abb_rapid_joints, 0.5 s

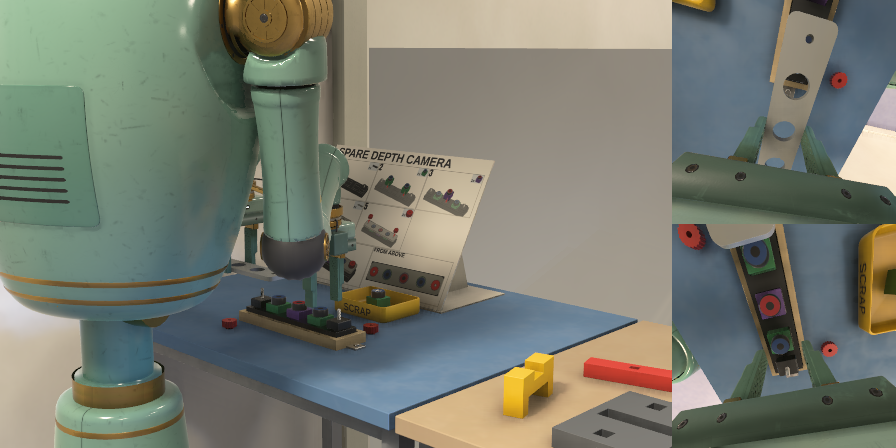R joints 9 -2 -16 103 126 140 -104, 373 -149 71, 0 -1 -100, 92 -40 0, 46. L joints 47 10 -60 75 79 -114 -24, 462 58 91, -1 0 -100, -92 40 1, 45. Torso joints 422. Base. Camera -1105 -790 496, 91 38 -18, 38 -92 -1
T_ROB_R: MoveAbsJ [9.2,-1.5,-16.0,102.8,125.8,139.6,-104.1], vmax, fine, tool0;
T_ROB_R: g_MoveTo 45.7;
T_ROB_L: MoveAbsJ [47.3,10.0,-60.2,75.3,79.4,-114.1,-24.3], vmax, fine, tool0;
T_ROB_L: g_MoveTo 44.9;
Set_torso [422.1];
Set_base [0.0,0.0,0.0];

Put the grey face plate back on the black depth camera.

T_ROB_R: MoveAbsJ [12.4,5.7,-4.7,104.5,126.0,148.1,-103.8], vmax, fine, tool0;
T_ROB_L: MoveAbsJ [46.6,-3.3,-65.9,70.3,75.6,-114.6,-14.3], vmax, fine, tool0;
T_ROB_L: g_MoveTo 35.0;
